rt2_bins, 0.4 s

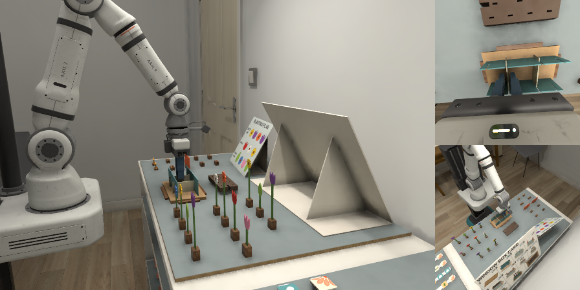R 411 -2 55, 0 0 -100, -8 -100 0, 12. Camera 161 -956 359, 36 91 -21, 93 -37 -1

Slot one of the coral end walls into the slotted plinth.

0 130 133 147 128 128 130 228
